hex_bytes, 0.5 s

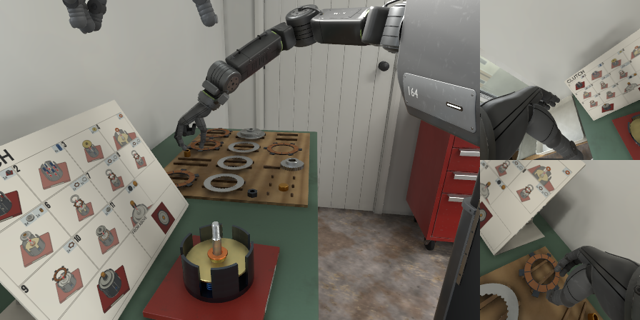R -139 300 836, 1 100 -7, -100 0 -10, 32, tips 13 17 105, 20 62 105, 5 62 106, -9 34 55, -18 33 50. L -76 -10 300, 0 100 0, 100 0 5, 81, tips 13 10 103, 18 -89 104, 3 -90 105, -11 -90 102, -24 -88 86. Base. Camera 410, -1 38 92, 100 3 0

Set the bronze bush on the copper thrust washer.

1EA9909107DF78CDDB99D800800800800800800800800800800800800800800800800800800800800800000800800800800800800800800800800800800800800800800800800
